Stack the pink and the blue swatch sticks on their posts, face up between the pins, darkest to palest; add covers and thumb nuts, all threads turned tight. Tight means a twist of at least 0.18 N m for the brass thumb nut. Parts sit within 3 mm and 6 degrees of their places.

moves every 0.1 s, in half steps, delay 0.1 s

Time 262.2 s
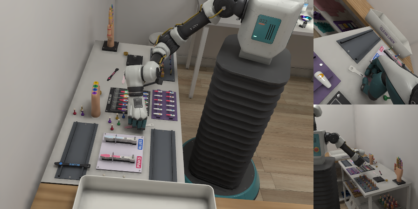C539 R505716478500600500524500403000t517536607i519556608m506544574r490540566l479539560e531666573

Rm500500497r500500497l501500497
Rt500503499m500500497r500500497l500500498
Rm500500497l500501498
Ri500498499m500500497r500501498
hold
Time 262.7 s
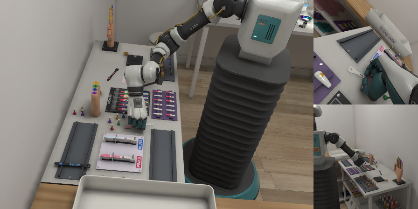C539 R505716478500600500524500403000t517535606i519555608m506544569r490540561l479540555e531666573

R503490501
R503474501
R498448490500504500500
R492428473500508500500
R482430447500512500500
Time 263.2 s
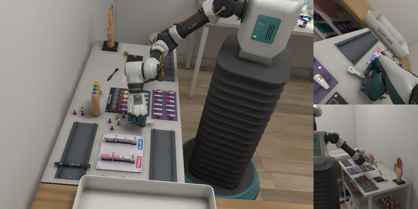C539 R504710477500600500522500402000t517535606i519555608m507544567r490541560l479540555e528664574

R474450419500516500500
R468474400500518500500
R466488392500520500500
R466496390501520502500
R466496390499520503500
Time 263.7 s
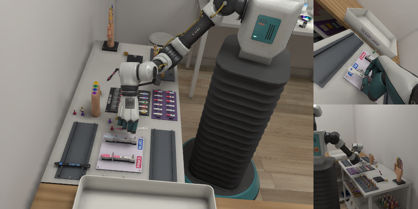C539 R497701454501600500507500400000t517535606i519555608m507544567r490541560l479540555e533669548

R468496396499516503500
R470496406499514503500
R474500424499512503500
R482508451
R491510476499504503500
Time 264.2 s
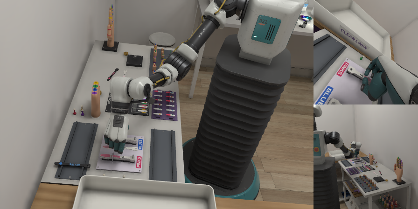C539 R489702431501600500495500400000t517535606i519555608m507544567r490541560l479540555e539661517

hold
R500498500
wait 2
R503496501
hold
R503502501500502500500
R501510502
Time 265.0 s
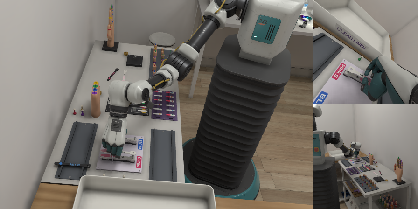C539 R488703428500600500494500400000t517535606i519555608m507544567r490541560l479540555e539659513

R501510502
R503506501
R503504501
R503506503
R503502501
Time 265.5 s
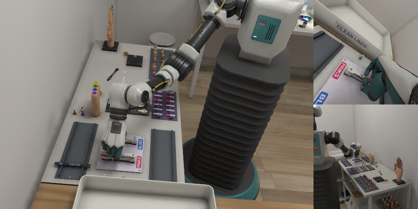C539 R488706428500600500493500400000t517535606i519555608m507544567r490541560l479540555e540659513

hold
R503496501
hold
hold
R503502501
R503508501t501502499l500500499
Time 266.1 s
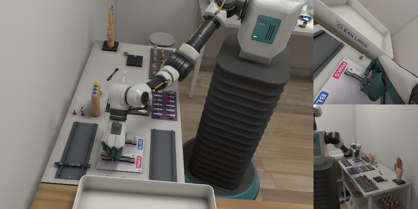C539 R488707428500600500493500400000t517535606i519555608m507544567r490541560l479540555e540659513

R503508501t500501500i500499500l500500499
R503504501t500499500i500501500l500500501
Rt500497500i500504500l500500501
Rt500496500
Rt500499500i499505500m500500503r500500502l500500501
